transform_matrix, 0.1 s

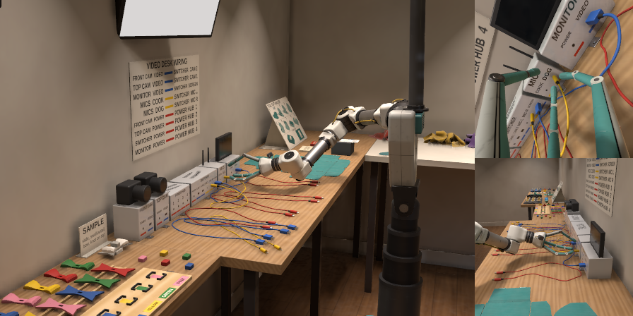R 777 -219 58, 96 -3 -29, -29 1 -96, 41, tips 0 -41 200, 18 10 199, -17 10 199. Base. Camera -154 2176 717, 35 -91 -22, -93 -36 0
matrix: -0.031 -0.290 0.956 0.777 -1.000 0.012 -0.029 -0.219 -0.003 -0.957 -0.291 0.058; gripper: 0.041; thumb: 0.000 -0.041 0.200; index: 0.018 0.010 0.199; middle: -0.017 0.010 0.199
base: 0.000 0.000 0.000

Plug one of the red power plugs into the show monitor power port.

matrix: -0.231 -0.510 0.828 0.745 -0.973 0.127 -0.193 -0.227 -0.006 -0.851 -0.526 0.086; index: 0.017 0.010 0.199; middle: -0.018 0.010 0.199
